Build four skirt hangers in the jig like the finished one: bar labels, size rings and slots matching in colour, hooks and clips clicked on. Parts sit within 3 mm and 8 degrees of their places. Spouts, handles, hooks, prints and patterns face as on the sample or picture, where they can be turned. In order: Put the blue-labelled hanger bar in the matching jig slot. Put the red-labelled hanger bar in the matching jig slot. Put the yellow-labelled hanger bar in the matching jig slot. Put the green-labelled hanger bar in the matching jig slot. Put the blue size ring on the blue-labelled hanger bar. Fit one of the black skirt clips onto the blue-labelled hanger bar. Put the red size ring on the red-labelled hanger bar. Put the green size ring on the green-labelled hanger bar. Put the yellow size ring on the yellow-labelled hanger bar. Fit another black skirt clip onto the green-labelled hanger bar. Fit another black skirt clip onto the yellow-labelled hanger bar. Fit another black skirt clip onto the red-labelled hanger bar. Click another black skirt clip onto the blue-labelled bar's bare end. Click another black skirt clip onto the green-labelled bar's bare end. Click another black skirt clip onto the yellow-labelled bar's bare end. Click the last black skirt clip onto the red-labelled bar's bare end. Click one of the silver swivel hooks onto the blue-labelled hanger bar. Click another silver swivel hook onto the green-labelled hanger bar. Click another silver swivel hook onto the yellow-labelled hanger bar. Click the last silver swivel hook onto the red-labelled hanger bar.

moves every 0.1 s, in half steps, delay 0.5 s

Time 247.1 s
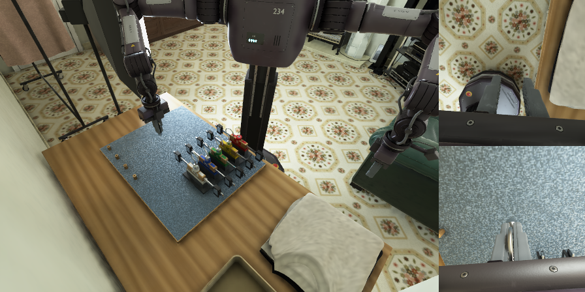C546 R443665430504600496572500570004e415566496 L629656369500600500429500430029e664560429

R606490502498500498500e521492400
R606492500498500498500e529498392
R607492498496500497500e540498390 Le495502495
R607494496497500495500
R604496493
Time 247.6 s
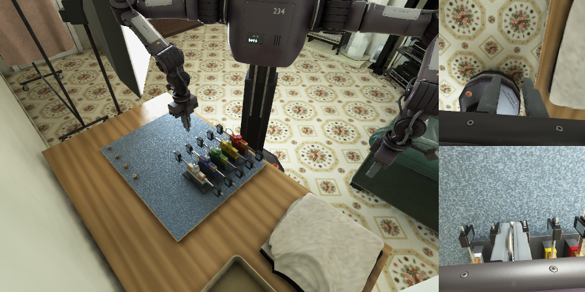C546 R470662432506600494571500570004e415566486 L629656369500600500429500430029e664560429

R602496489498500498500
R592502489496500497500e575510414
R576504489
R552506495498500498500
R529506500
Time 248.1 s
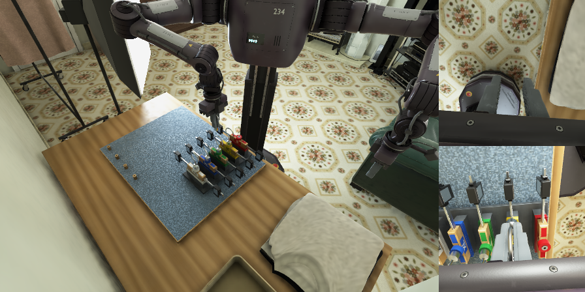C546 R503660431508599492571500570004e429566449 L629656369500600500429500430029e664561429

R510504500
hold
hold
hold
hold
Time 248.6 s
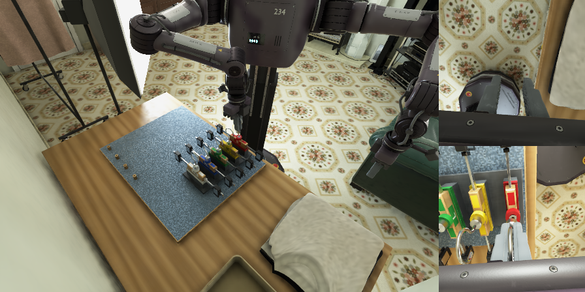C546 R521662428509599490571500570004e445569433 L629656369500600500429500430029e664561429

hold
R495500503
R493500503
hold
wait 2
R500504502
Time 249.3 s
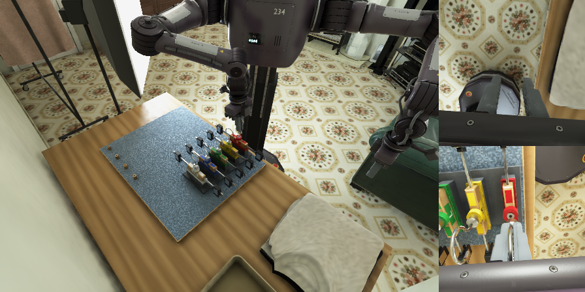C546 R522662428510599490571500570004e445569433 L629656369500600500429500430029e664561429

R500508500
R500510502
R497508504
R495504505
R494502507
hold
